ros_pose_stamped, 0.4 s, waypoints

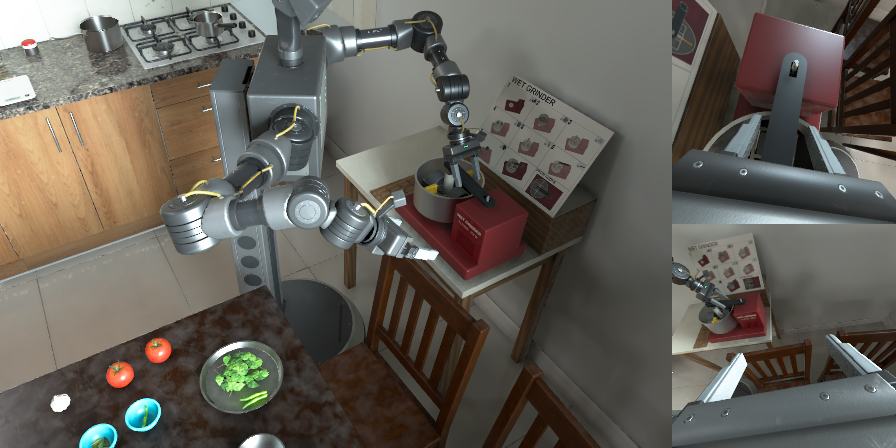R 356 -531 501, 68 44 -59, 58 -81 5, 110. L 580 20 237, 27 -43 -86, -85 -52 0, 62. Base. Camera 239 -1383 1314, -4 74 -67, 100 5 -1
right_pose: {position: {x: 0.3555, y: -0.5308, z: 0.5012}, orientation: {x: -0.845, y: -0.282, z: -0.439, w: 0.116}}
right_gripper: {position: 0.1100}
left_pose: {position: {x: 0.5804, y: 0.0204, z: 0.2374}, orientation: {x: 0.842, y: -0.472, z: 0.230, w: 0.127}}
left_gripper: {position: 0.0621}
base: {forward: 0.0000, left: 0.0000, turn_left: 0.000}

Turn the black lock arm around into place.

right_pose: {position: {x: 0.3552, y: -0.5310, z: 0.5012}, orientation: {x: -0.845, y: -0.282, z: -0.439, w: 0.116}}
left_pose: {position: {x: 0.5835, y: 0.0190, z: 0.2346}, orientation: {x: 0.861, y: -0.483, z: 0.141, w: 0.077}}
base: {forward: -0.0001, left: 0.0000, turn_left: 0.000}
